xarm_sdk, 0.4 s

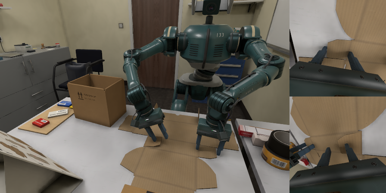R 584 -156 33, -1 46 -89, 2 -89 -46, 45. L 578 38 14, 1 -6 -100, -5 -100 5, 67. Base. Camera 1105 -47 478, -86 -28 -43, -30 95 -2
right.set_servo_cartesian([583.6, -155.6, 33.4, -152.6, -0.2, 1.1])
right.set_gripper_position(351)
left.set_servo_cartesian([577.9, 38.3, 14.5, 176.9, -0.8, -3.1])
left.set_gripper_position(521)
base.move(0.0, 0.0, 0.0)

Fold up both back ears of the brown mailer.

right.set_servo_cartesian([584.3, -154.3, 28.9, -152.6, -0.3, 1.1])
right.set_gripper_position(353)
left.set_servo_cartesian([576.5, 31.7, 25.8, 177.6, -7.8, -2.5])
left.set_gripper_position(522)
base.move(-0.1, -0.1, 0.0)
